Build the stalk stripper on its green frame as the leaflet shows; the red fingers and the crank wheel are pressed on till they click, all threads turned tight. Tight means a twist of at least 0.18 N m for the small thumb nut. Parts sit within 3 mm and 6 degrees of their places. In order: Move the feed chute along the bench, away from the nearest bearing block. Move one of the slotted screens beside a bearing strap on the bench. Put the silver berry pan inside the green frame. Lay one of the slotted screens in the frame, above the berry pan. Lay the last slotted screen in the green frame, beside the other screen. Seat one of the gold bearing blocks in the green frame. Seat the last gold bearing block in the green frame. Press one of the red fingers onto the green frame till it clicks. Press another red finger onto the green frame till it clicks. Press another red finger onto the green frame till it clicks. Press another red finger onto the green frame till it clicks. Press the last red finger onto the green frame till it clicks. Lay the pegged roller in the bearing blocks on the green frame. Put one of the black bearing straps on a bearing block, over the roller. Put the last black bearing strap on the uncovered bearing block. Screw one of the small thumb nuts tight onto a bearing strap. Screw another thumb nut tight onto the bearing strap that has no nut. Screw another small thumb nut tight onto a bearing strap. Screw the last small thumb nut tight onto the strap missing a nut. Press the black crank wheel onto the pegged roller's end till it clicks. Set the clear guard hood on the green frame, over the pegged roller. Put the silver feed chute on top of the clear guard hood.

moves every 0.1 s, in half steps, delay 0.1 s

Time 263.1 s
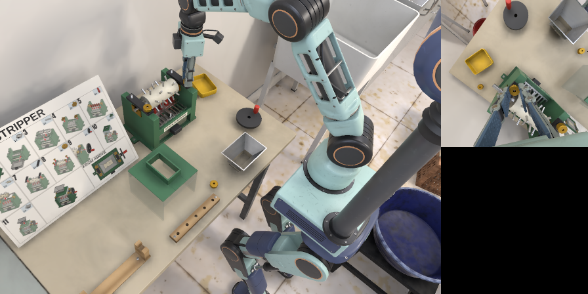C553 R506702471500600500506500400023e554597407

R500504500502606499500
R500504500500600500500
R500504500500562500500
R500504500500522500500
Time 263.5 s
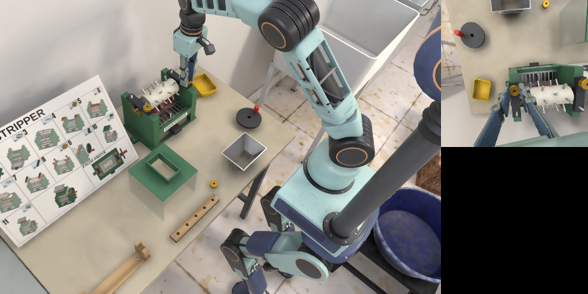C553 R506702471500600501437501423023e550599403

hold
hold
R500500500500500500500
hold
hold
